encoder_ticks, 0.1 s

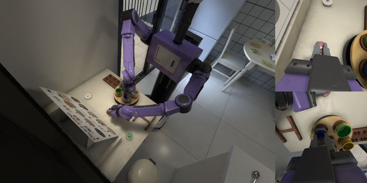R joints 135 3 37 101 -23 -55 61, 465 -40 125, 0 0 -100, 13 -99 0, 23. L joints 81 16 72 64 -39 -39 -47, 608 -61 30, 14 -70 -70, -98 -19 0, 13. Torso joints 717. Base. Camera 874 325 885, -51 -35 -79, -69 71 14
3583,2078,2464,3196,1792,1418,2740,23,2972,2229,2871,2771,1608,1600,1509,13,717,0,0,2048

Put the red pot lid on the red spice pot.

3605,2114,2446,3182,1821,1376,2742,23,2989,2234,2867,2785,1609,1599,1524,0,717,0,0,2048
